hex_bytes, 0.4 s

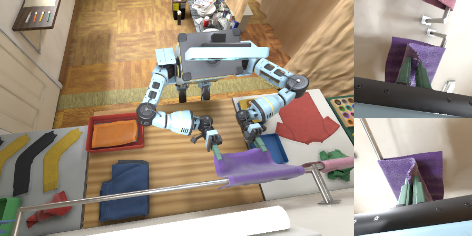R 202 740 161, 18 -31 -93, 5 95 -31, 4. L 412 749 199, 18 -30 -94, -5 -95 29, 11. Base. Camera 1835, 2 90 43, 100 -2 0

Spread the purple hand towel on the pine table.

81E48D7896F27F9804FFF819B877988FE7FE7F4F26800800800
